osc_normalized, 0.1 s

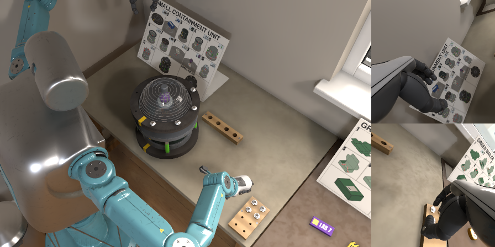R 482 -413 831, -1 0 -100, 98 -19 -1, 14, tips 17 26 107, 17 68 107, 7 43 74. L 580 300 1122, 0 0 -100, -96 29 0, 49, tips 16 -15 124, 21 -79 125, 4 -79 125. Base. Camera 9 -752 2050, 34 46 -82, 81 -59 0

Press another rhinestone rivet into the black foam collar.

[0.023, -0.066, -0.049, -0.006, -0.010, -0.097, 0.69, 0.000, 0.000, 0.000, 0.000, 0.000, 0.000, 0.000, 0.000, 0.000, 0.000, 0.000, 0.000, 0.000, 0.000, 0.000, -0.03, 0.000, 0.000, 0.000, 0.000, 0.000, 0.000, 0.000, 0.000, 0.000, 0.000, 0.000, 0.000]
